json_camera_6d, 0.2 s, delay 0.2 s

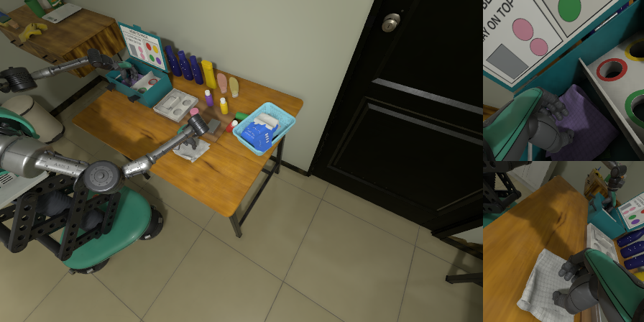R -225 -70 977, 7 50 86, -77 -52 37, 28, tips 15 26 124, 21 68 125, 4 68 126, -12 69 122, -28 70 109. L -604 -447 1237, 5 53 85, -48 76 -44, 24, tips 15 -27 124, 21 -67 125, 4 -66 125, -13 -67 122, -28 -69 109. Base. Camera 1528, -7 -51 -86
{"right": {"position": [-0.225, -0.070, 0.977], "rotation": [-0.631, 0.692, -0.351, -0.772, -0.516, 0.370], "gripper": 0.028, "thumb": [0.015, 0.026, 0.124], "index": [0.021, 0.068, 0.125], "middle": [0.004, 0.068, 0.126], "ring": [-0.012, 0.069, 0.122], "little": [-0.028, 0.070, 0.109]}, "left": {"position": [-0.604, -0.447, 1.237], "rotation": [0.874, 0.387, -0.293, -0.483, 0.757, -0.441], "gripper": 0.024, "thumb": [0.015, -0.027, 0.124], "index": [0.021, -0.067, 0.125], "middle": [0.004, -0.066, 0.125], "ring": [-0.013, -0.067, 0.122], "little": [-0.028, -0.069, 0.109]}, "base": [0.000, 0.000, 0.000]}

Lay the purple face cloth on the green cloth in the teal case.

{"right": {"position": [-0.225, -0.070, 0.977], "rotation": [-0.631, 0.692, -0.351, -0.772, -0.516, 0.370], "gripper": 0.028, "thumb": [0.015, 0.026, 0.124], "index": [0.021, 0.068, 0.125], "middle": [0.004, 0.068, 0.125], "ring": [-0.012, 0.069, 0.122], "little": [-0.028, 0.070, 0.109]}, "left": {"position": [-0.604, -0.446, 1.239], "rotation": [0.874, 0.388, -0.292, -0.483, 0.757, -0.440], "gripper": 0.024, "thumb": [0.015, -0.027, 0.124], "index": [0.021, -0.067, 0.125], "middle": [0.004, -0.067, 0.125], "ring": [-0.013, -0.067, 0.122], "little": [-0.028, -0.069, 0.109]}, "base": [0.000, 0.000, 0.000]}
